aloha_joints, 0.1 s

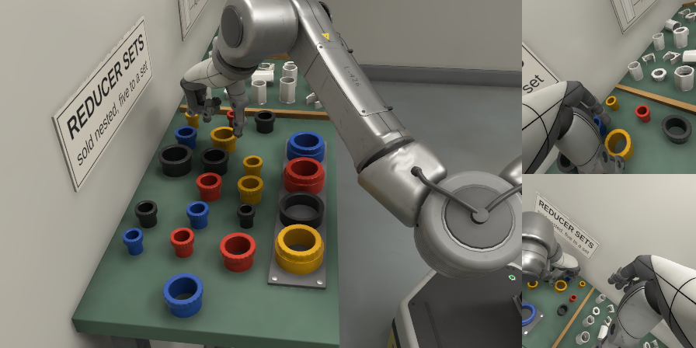R joints 106 51 -60 100 -99 97 -109, 558 -45 314, 0 0 -100, 100 0 0, 104, tips 9 -10 133, 25 112 135, 7 113 135, -11 113 131. L joints 57 32 -37 98 56 -79 26, 712 55 53, -8 -11 -99, -81 58 0, 34, tips 13 -16 134, 16 -85 136, 7 -47 80, -11 -43 72. Torso joints 650. Camera 631 741 469, 2 -79 -61, -100 -2 0
[0.989, 0.560, -0.653, 1.715, 0.985, -1.377, 0.456, 0.33, 0.013, -0.016, 0.134, 0.016, -0.085, 0.136, 0.007, -0.047, 0.080, -0.011, -0.043, 0.072, 1.856, 0.895, -1.053, 1.747, -1.723, 1.699, -1.907, 1.00, 0.009, -0.010, 0.133, 0.025, 0.112, 0.135, 0.007, 0.113, 0.135, -0.011, 0.113, 0.131, 0.650]

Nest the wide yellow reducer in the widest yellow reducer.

[0.985, 0.559, -0.655, 1.713, 0.982, -1.373, 0.454, 0.33, 0.013, -0.015, 0.134, 0.016, -0.086, 0.136, 0.007, -0.047, 0.080, -0.011, -0.043, 0.072, 1.856, 0.895, -1.053, 1.747, -1.722, 1.699, -1.907, 1.00, 0.009, -0.010, 0.133, 0.025, 0.112, 0.135, 0.007, 0.113, 0.135, -0.011, 0.113, 0.131, 0.650]
